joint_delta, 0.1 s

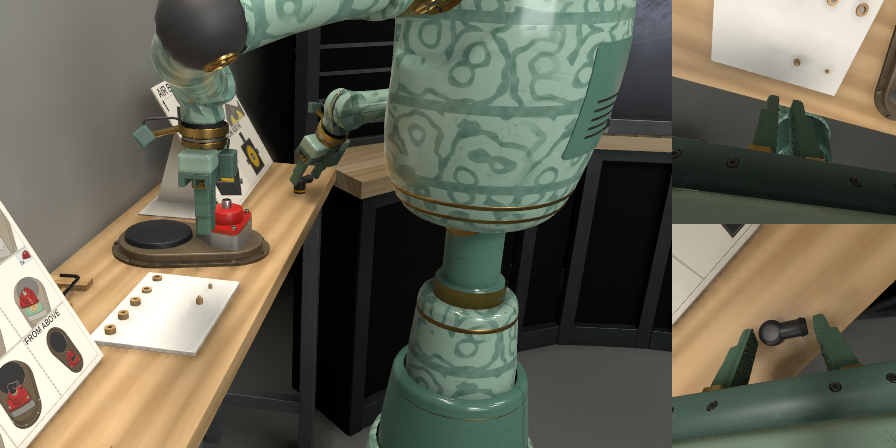R joints 27 29 -53 86 30 -74 -99, 504 -218 898, 54 -9 -84, -16 -99 0, 58. L joints 53 79 -84 127 88 -83 -76, 285 349 1010, -1 1 -100, 47 -89 -1, 12. Torso joints 503. Base. Camera -426 1113 1422, 50 -79 -37, -84 -55 4

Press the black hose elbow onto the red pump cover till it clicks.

R504491492469488532490500 L500500500499500500499500 B500500500
